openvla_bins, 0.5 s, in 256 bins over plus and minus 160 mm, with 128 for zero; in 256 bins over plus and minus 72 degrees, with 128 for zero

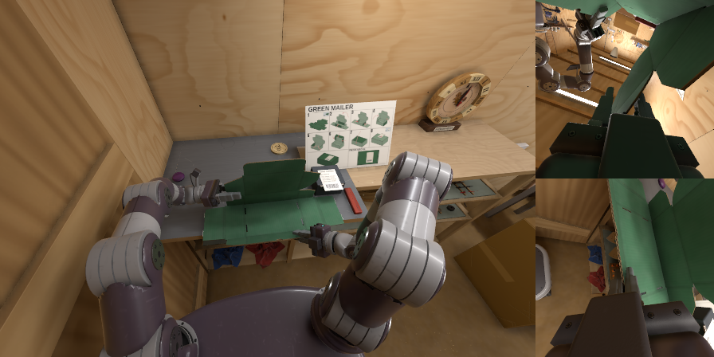R 107 202 729, -68 3 73, -9 -100 -4, 7. L -106 45 730, 99 -9 -9, 2 -63 77, 39. Base. Camera 1614, 0 -67 -75

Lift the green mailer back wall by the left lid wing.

128 128 128 127 128 128 0 134 181 114 129 127 134 122 128 128 128
